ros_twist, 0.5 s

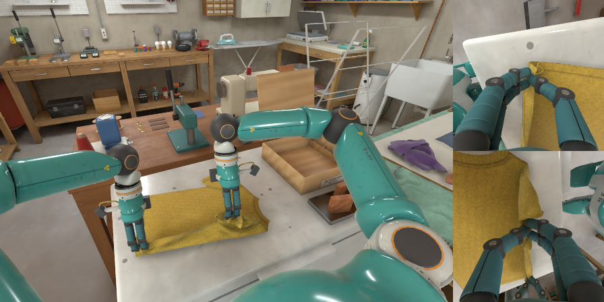R 412 -66 937, -23 4 -97, -95 18 24, 0, tips 0 -6 146, 12 5 147, -12 5 147. L 449 173 890, -23 4 -97, 96 -17 -24, 0, tips 0 7 145, 12 -4 147, -12 -4 147. Base. Camera -8 133 1424, 77 -35 -53, -41 -91 0

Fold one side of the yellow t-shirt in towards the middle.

right_twist: {linear: {x: 0.068, y: -0.014, z: -0.039}, angular: {x: 0.03, y: 0.17, z: 0.00}}
right_gripper: {position: 0.000}
right_thumb: {thumb_x: 0.000, thumb_y: 0.000, thumb_z: 0.000}
right_index: {index_x: 0.000, index_y: 0.000, index_z: 0.000}
right_middle: {middle_x: 0.000, middle_y: 0.000, middle_z: 0.000}
left_twist: {linear: {x: 0.022, y: -0.002, z: -0.009}, angular: {x: 0.04, y: 0.18, z: 0.00}}
left_gripper: {position: 0.000}
left_thumb: {thumb_x: 0.000, thumb_y: 0.000, thumb_z: 0.000}
left_index: {index_x: 0.000, index_y: 0.000, index_z: 0.000}
left_middle: {middle_x: 0.000, middle_y: 0.000, middle_z: 0.000}
cmd_vel: {linear: {x: 0.000, y: 0.000}, angular: {z: 0.000}}
